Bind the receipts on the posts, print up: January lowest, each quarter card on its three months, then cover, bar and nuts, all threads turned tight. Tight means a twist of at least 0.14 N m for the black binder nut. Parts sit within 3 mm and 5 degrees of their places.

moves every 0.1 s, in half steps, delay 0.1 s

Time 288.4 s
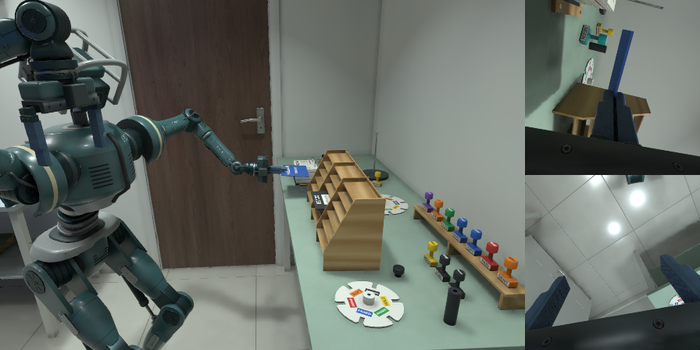C520 R417538397499600500532500595110e346510391 L523621609600509499509400500001e417563624

L530492606499500503500
L530488606
L531488603
L527494592501498502500
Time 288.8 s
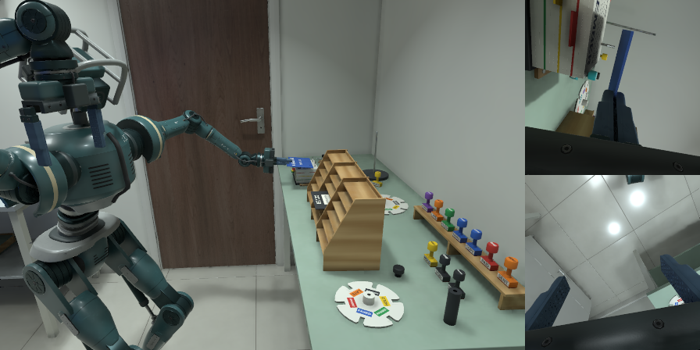C520 R417538397499600500532500595110e346510391 L532618634599511499511401500001e417569624

L525498579
L525506552499498503500
L525514526
L517510507
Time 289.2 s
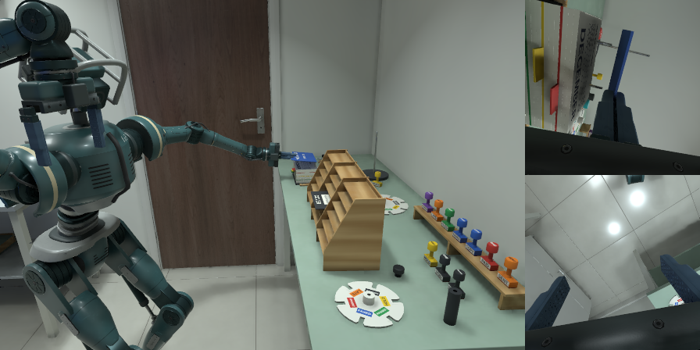C520 R417538397499600500532500595110e346510391 L537618648599512500512401500001e420579622

hold
hold
hold
hold
hold
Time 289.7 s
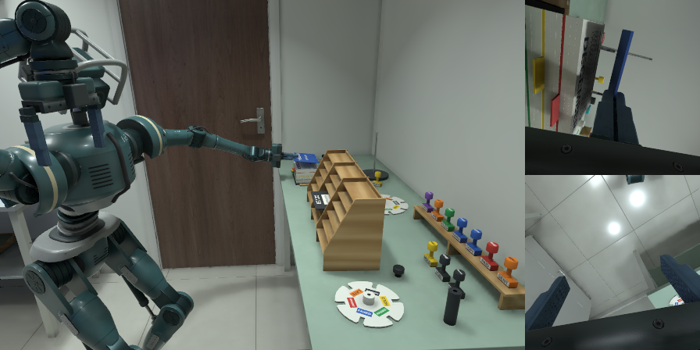C520 R417538397499600500532500595110e346510391 L539619649599512500512401500001e422582621

L497500499
L495502498500498500500
L497504499
L500506500
L500510500
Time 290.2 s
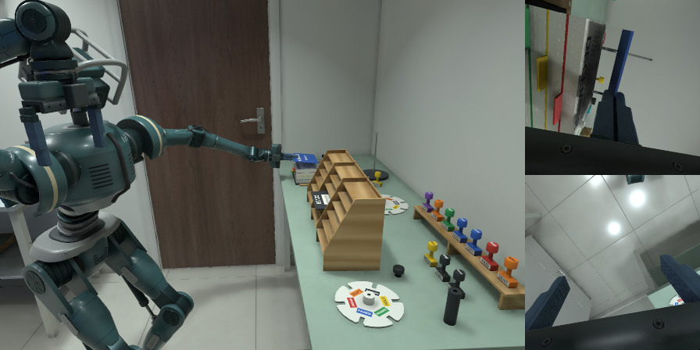C520 R417538397499600500532500595110e347510391 L538619648599512501512401500001e421582621

L500510500
L500506500
L500502500
hold
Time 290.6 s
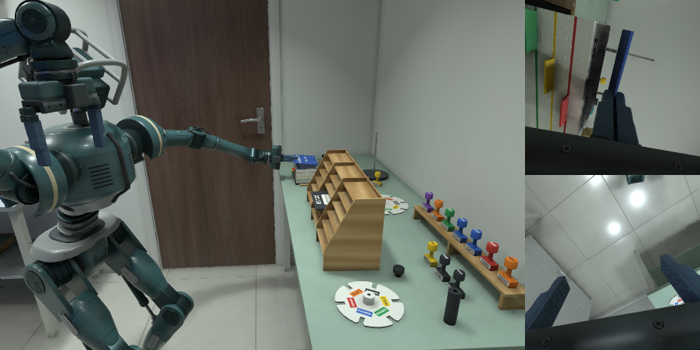C520 R417538397499600500532500595110e347510391 L538621648599512501512401500001e421583620

hold
L500504500
L500510500
L500512500
L500510500500500500513
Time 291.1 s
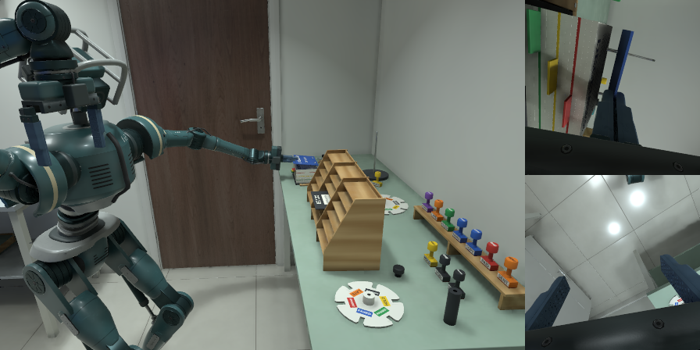C520 R417538397499600500532500595110e346510391 L538622648599512501512401500001e422584620

L500506500
hold
hold
hold
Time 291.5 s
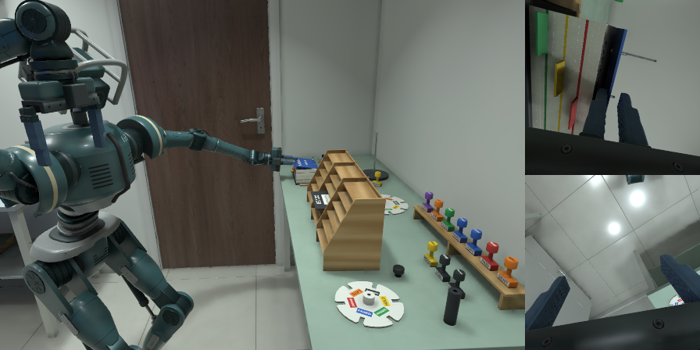C520 R417538397499600500532500595110e346510391 L538624649599512501512401500014e422585620

hold
L486498498
L470496498
L455492487501502497500
L449492472
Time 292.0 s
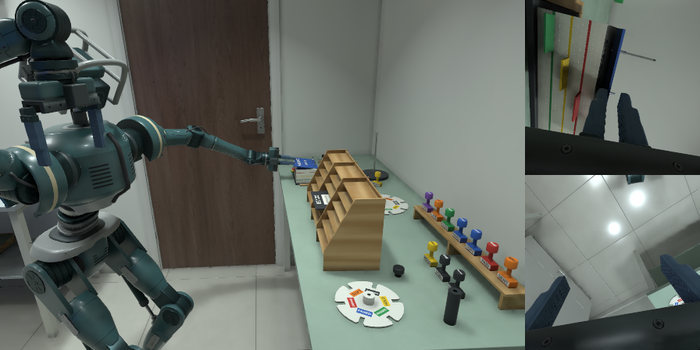C520 R417538397499600500532500595110e347510391 L534623648599512501512401500014e419582622

L465494446
L486494421499500498500
L499496403
L503498397501500497500
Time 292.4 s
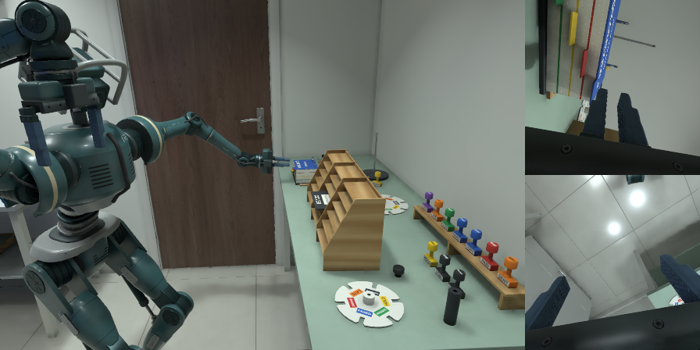C520 R417538397499600500532500595110e346510391 L528622635599511500511401500014e417567624

L504496394500502496500
L506496393
L506496393501502497500
L504496394
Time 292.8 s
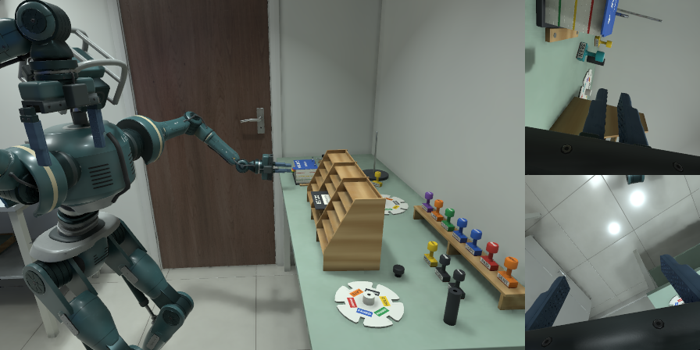C520 R417538397499600500532500595110e347510391 L528621612600509500509400500014e417567624

L504496394501502497500
L506496395500502496500e507556492
L505498396
L504496394501500497500
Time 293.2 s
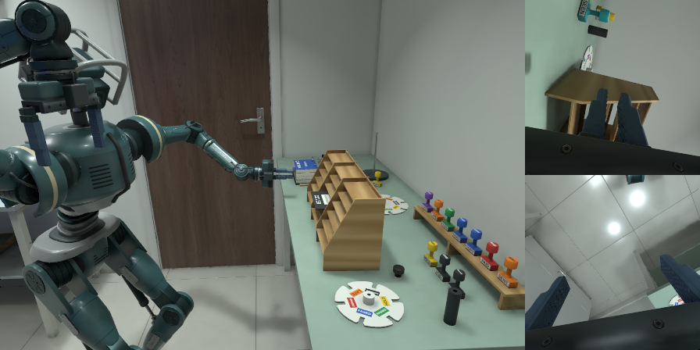C520 R417538397499600500532500595110e347510391 L528621589600507499507400500014e418577623

L504496394501500497500
L506496393500502496500
L505498396
L504498394501502497500
